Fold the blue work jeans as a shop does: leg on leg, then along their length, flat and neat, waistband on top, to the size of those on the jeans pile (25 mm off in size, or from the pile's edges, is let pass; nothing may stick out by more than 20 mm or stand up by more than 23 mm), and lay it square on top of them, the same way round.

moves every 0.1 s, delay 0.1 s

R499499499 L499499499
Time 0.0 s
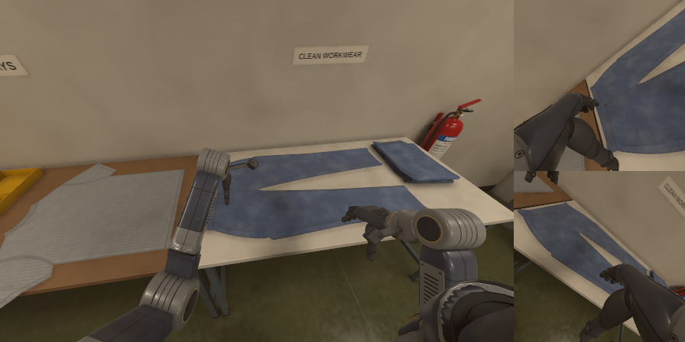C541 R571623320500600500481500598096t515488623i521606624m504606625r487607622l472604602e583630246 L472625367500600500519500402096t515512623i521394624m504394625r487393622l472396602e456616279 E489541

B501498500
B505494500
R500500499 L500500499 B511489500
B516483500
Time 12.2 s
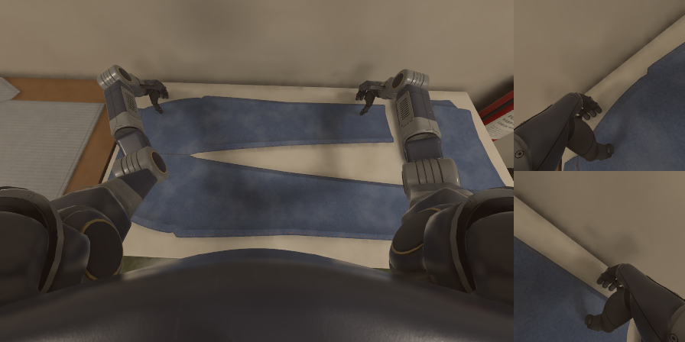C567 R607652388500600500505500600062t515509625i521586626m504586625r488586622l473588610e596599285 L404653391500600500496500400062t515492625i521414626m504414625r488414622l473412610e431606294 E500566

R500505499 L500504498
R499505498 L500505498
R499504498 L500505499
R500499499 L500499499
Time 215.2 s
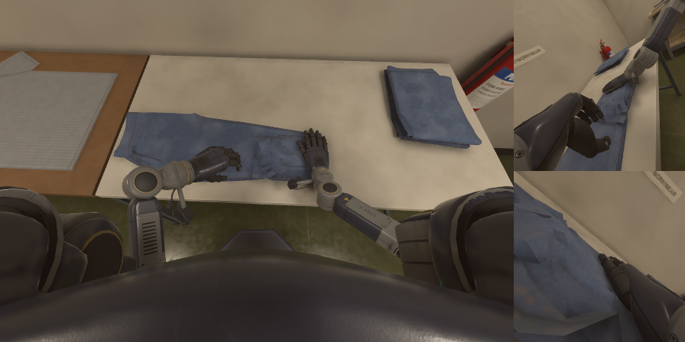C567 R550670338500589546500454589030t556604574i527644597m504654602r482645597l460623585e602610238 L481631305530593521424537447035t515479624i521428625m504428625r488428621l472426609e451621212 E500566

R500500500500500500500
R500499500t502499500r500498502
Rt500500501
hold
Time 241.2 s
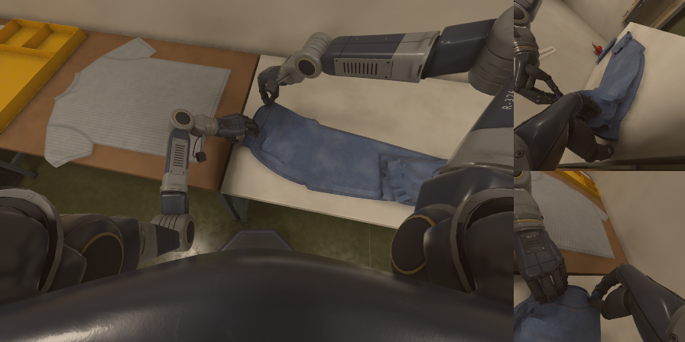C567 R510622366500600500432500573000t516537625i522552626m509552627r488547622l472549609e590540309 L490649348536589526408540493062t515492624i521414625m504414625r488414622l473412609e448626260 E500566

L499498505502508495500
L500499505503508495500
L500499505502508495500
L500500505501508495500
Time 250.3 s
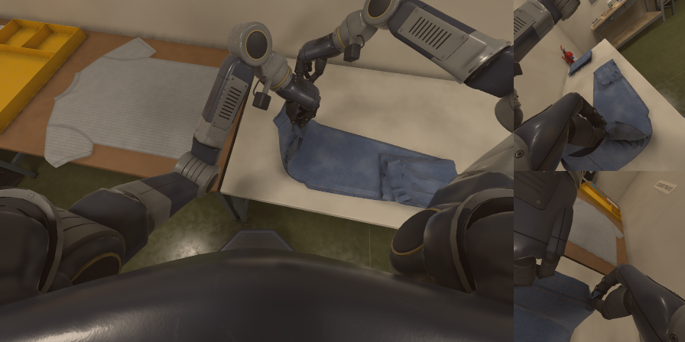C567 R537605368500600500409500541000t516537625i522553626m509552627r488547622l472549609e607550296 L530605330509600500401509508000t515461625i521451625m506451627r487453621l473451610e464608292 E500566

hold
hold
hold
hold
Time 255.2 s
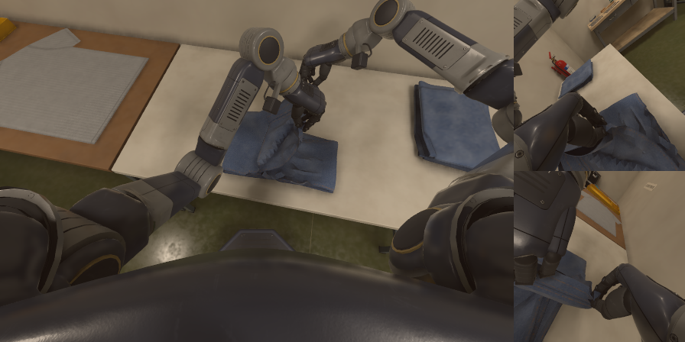C567 R542610367495600501408495538000t516537625i522553626m509552627r488547622l472549609e611558292 L535610329503600500401503510000t515461625i521451625m506451627r487453621l473451610e467607292 E500566

R519517495503497504500e507518489 L518517495501502507500
R520518495502496504500 L518518495501502507500
R519519495502496504500 L518518495501503506500
R518519495502496505500 L517518495501503506500
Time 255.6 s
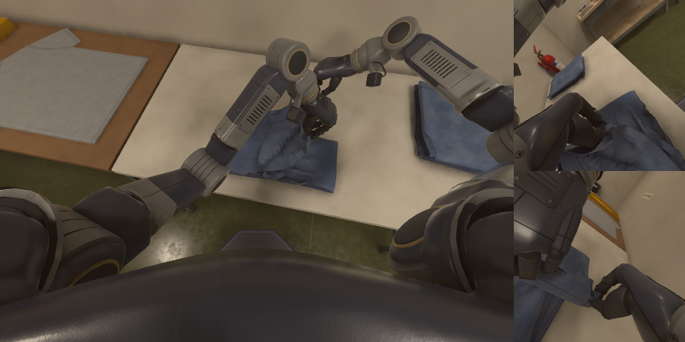C567 R550617365489599504407488534000t516538625i522553626m509552627r488547622l472549609e613564288 L541617328494600501401493513000t515461625i521451625m506451627r487453621l473451610e470605293 E500566

R517519495502496505500 L517519495501502506500
R518519495502495505500 L517519496501502506500
R518519496502495505500e496516499 L517519495501502505500
R518520496501495505500m496486492e495513500 L517519495501502505500
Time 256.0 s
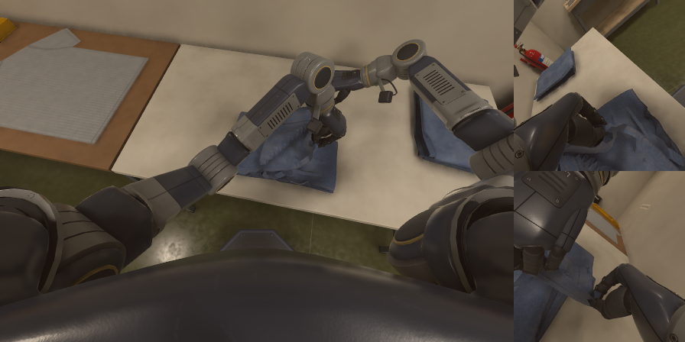C567 R557626364480598505406480527000t516538624i522553626m509552627r488547622l472549609e613574283 L549626327484599503403484517000t515461625i521451625m506451627r487453621l473451610e475602293 E500566

R518520496501494505500 L516520495502502505500
R516521496502494505500 L516520496502502505500
R515521497502494505500 L515521496501502505500
R513520497501494504500 L512520496501502505500
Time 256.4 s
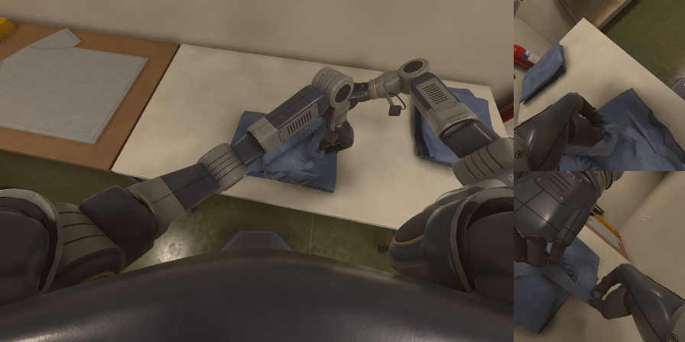C567 R566637362471595505406470517000t516538624i522553626m509552627r488547622l472549609e609582284 L558636325475597505406474520000t515461625i521451625m506451627r487453621l473451610e483598292 E500566

R511518497501494504500 L510518496502502504500
R508515498500495504500 L508515496501502503500
R506512498500496503500 L506512497501502503500
R503508498501497501500 L503508498
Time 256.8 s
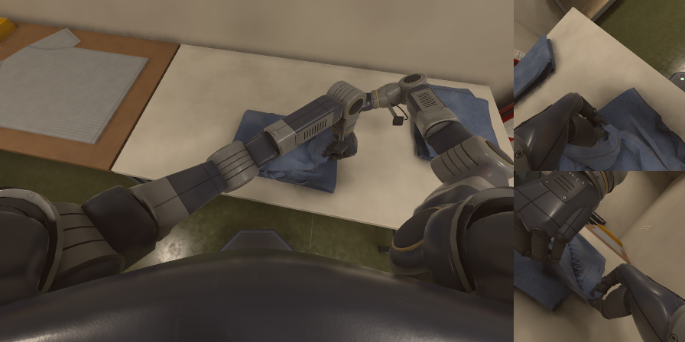C567 R570645362463593503407463509000t516538624i522553626m509552627r488547622l472549609e603585290 L562644324468595507408468523000t515461624i521451625m506451627r487453621l473451610e489594291 E500566

R502504498 L502505498501501501500
R501501499500499500500
hold
R499499499
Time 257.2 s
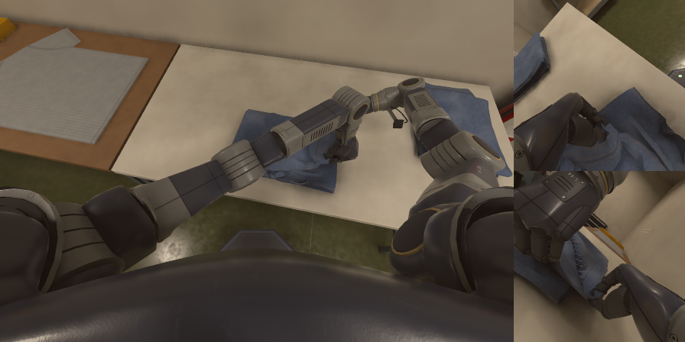C567 R571647361462593503408462507000t516538624i522553626m509552627r488547622l472549609e601585291 L563646324467594509409466524000t515461624i521451625m506451627r487453621l473451610e490593291 E500566

hold
hold
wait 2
R499503499t503535482i497480491m496487493r500502500l500501501 L499501498t505465481i497521490m499512493r500499501l499499500
R499507499t501517492i499496497m496498496r499511501l498511502 L500503498t503481491i499507496m499500497r499491501l499495500
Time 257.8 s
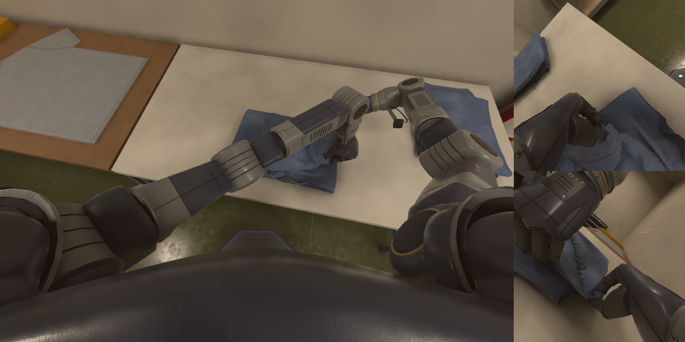C567 R571647361462593503408462507000t516538624i522553626m509552627r488547622l472549609e601585292 L563646324467594509409466524000t515461624i521451625m506451627r487453621l473451610e490593291 E500566

R500507499t499491499i499515499m497516499r499522502l498523501 L501503498t501506499i500486501m498487499r499483501l498480501
R500505498t499477500i499521500m499525501r499530501l500525500 L501501498t500518500i500478500m498479499r500474501l499478500
R500503498t499473501i498519499m500521500r501522499l501517499 L501501497t501521501i499478500m498480500r500482500l500484500
R500502498i499519499m500515500r501510498l501509499 L501500497t500517501i499485499m499486500r501490499l501493499
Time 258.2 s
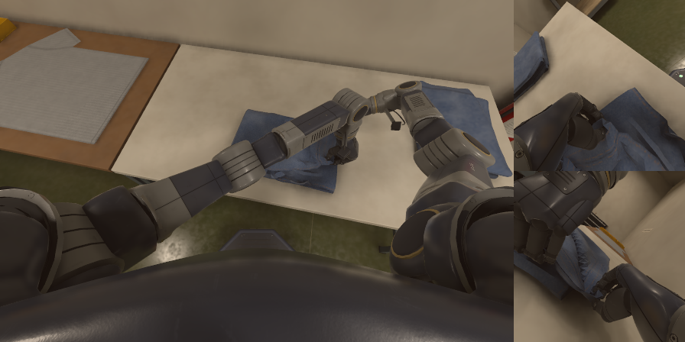C567 R572650361462593503408462507016t515533623i521564625m504564626r487567624l470568611e599586293 L564647323467594509409466524008t515464623i521440626m505440625r486437623l471435611e491593290 E500566

R500499498t500493500i499514498m500506499r501503498l501506499 L502498497t500507500i500495500m499495500l501495499
R501497498t500500501 L502497498m500499500
R503495498t500502500 L503495498
R503494498i500501500 L503493498t500499500
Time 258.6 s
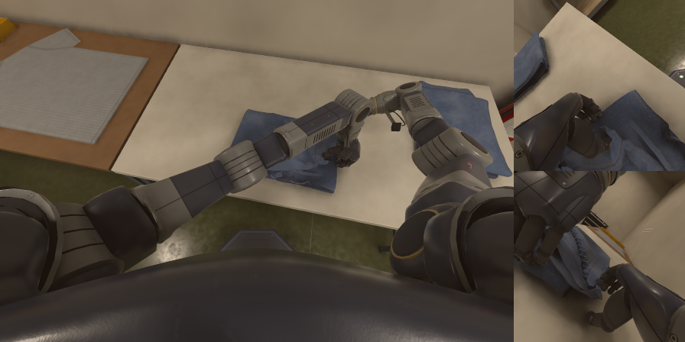C567 R573650361462593503408462507051t515515625i520584624m504577625r488578621l472579609e599586293 L565647323467594509409466524037t515480624i521427626m504428625r487427622l472425609e492592290 E500566

R503493499i500499501 L502491497t500499500
R502493499i501495501 L500491497
R500491499500502498500i501494501 L499490498499498498500
R498487499500503496500i501495501e515493489 L498488498499497496500
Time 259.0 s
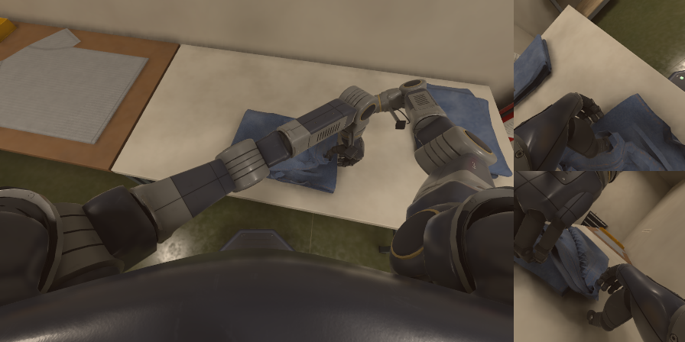C567 R574648361462593503408462507049t515516624i520583625m504578625r488578621l472580609e599585293 L566644322467594509409466524036t515479624i521427626m504428625r487427622l472425609e492591290 E500566

R498483498499503495500e516490489 L498485498499497495500
R498481498499503495500i500499500e514491490 L498483498499497494500
R498481498500503495500e513491490 L497483497499497494500
R498481499500503495500 L497483498499497494500
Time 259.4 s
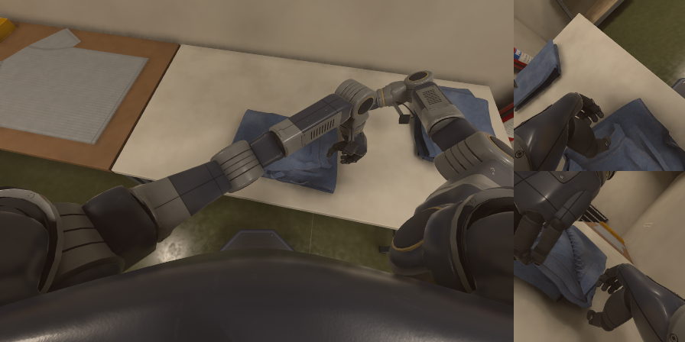C567 R574642362469595503406469511047t515516624i521578625m504578625r488578621l472580609e607582288 L566638322474596506406473520036t515479624i521427626m504428625r487427622l472425609e489594291 E500566

R498482499499503495500 L497484497498497494500
R497483499499504495500 L496485497498497494500
R494485500499506496500 L491486495499496494500
R491487500499507496500 L484486494500495494500
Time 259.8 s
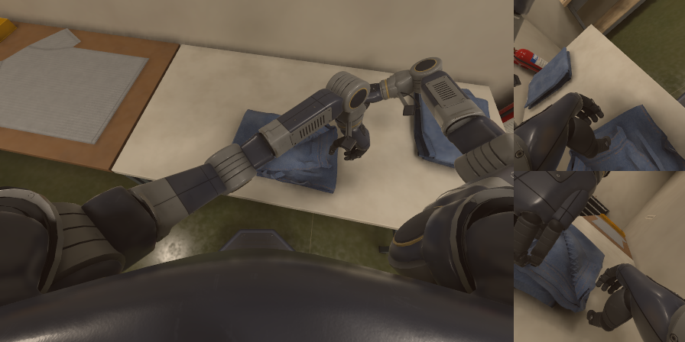C567 R574635362477597504404477517047t515516624i521578625m504578625r488578621l472580609e611578284 L566631321483598503403483516036t515479624i521427626m504428625r487427622l472425609e485598291 E500566

R485488501499508496500 L474486492500496494500
R480488502499508496500e505489498 L466486491499496493500
R476488503499508496500 L459487491499495493500
R474489503499508496500 L454488491499495494500
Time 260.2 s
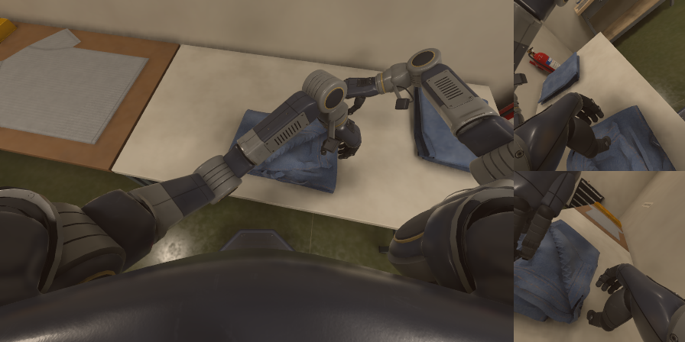C567 R568630363484599504406483528047t515516624i521578625m504578625r488578621l472580609e614574281 L556625318493600502401493509036t515479624i521427626m504428625r487427622l472425609e475607288 E500566

R473491503499508496500 L452490490499496494500
R473493503499508496500e498487509 L451492491499496494500
R474495504499508495500e497483511 L452495492499496494500
R476497503498508495500 L454497494499495494500
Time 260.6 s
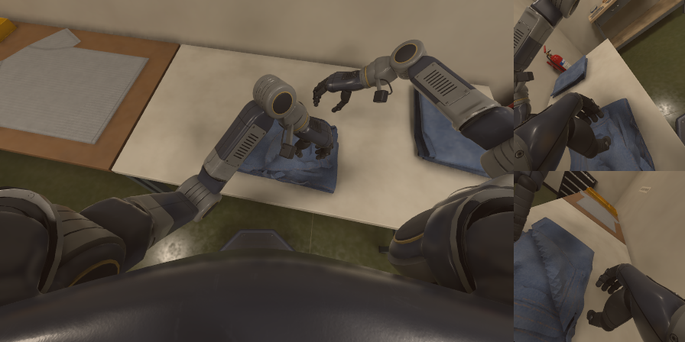C567 R558626365490599504409490540047t515516624i521578625m504578625r488578621l472580609e615568284 L536621314504600501400504501036t515479624i521427626m504428625r487427622l472425609e462618279 E500566

R477499503498508496500 L456499495500493495500
R478500503498508496500 L457500496500491495500
R477501502497508496500 L457501497500491495500
R477503501497508495500e487483518 L456502497501491495500
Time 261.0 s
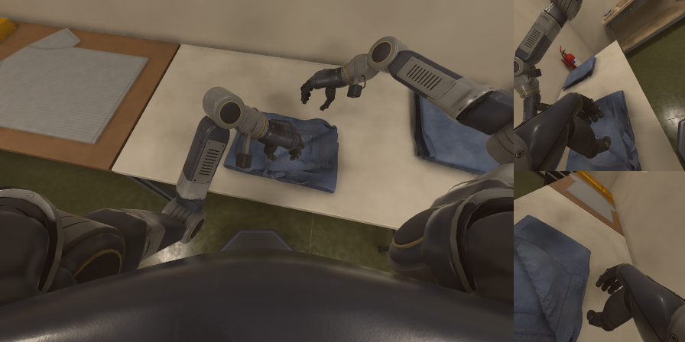C567 R548625366498600501414498551047t515516624i521578625m504578625r488578621l472580609e612562290 L517620312513599502401513490036t515479624i521427626m504428625r487427622l472425609e453625266 E500566

R477505501498507495500e484483520 L455502497501491496500
R477506502498507496500 L453503498501491496500
R477507502497508496500 L453505499501491495500
R479507501497507496500 L456506500500491495500
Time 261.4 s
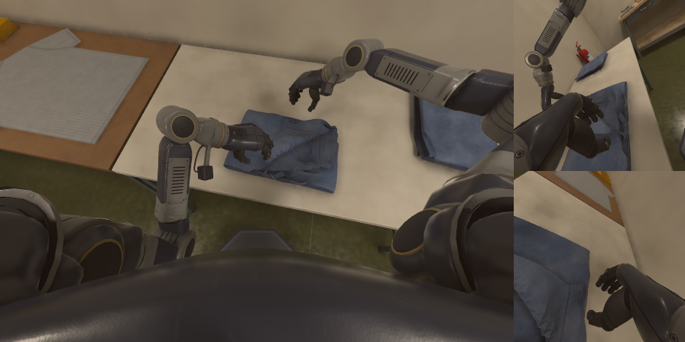C567 R538628367505600496421506561047t515516624i521578625m504578625r488578621l472580609e606556298 L497621311520598506405521477036t515479624i521427626m504428625r487427622l472425609e448628251 E500566

R487504500499504497500 L473504500500494497500
R496502499
R500500499 L500500499
hold
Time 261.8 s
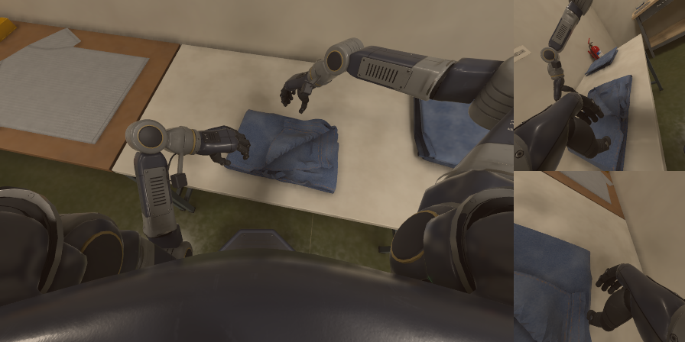C567 R533631368509599493426511566047t515516624i521578625m504578625r488578621l472580609e601553302 L486623312525596509409526468036t515479624i521427626m504428625r487427622l472425609e449628243 E500566

hold
hold
R498499499
R498499499 L500499499
